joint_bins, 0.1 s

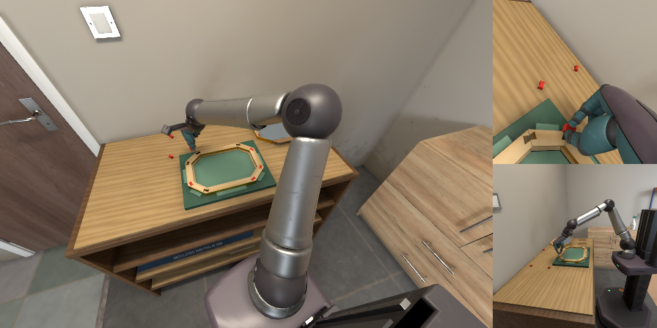R joints 41 32 56 93 -42 34 21, 618 27 98, 0 0 -100, 99 15 0, 0, tips 15 37 124, 16 54 126, 6 45 62, -10 43 56, -22 42 51. Torso joints 537. Base. Camera 11 113 602, 59 -34 -73, -49 -87 0

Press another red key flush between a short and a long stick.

128 130 127 129 126 126 128 1 128 128 128 128 128 128 128 128 128 128 128 128 128 128 128 128 128 128 128
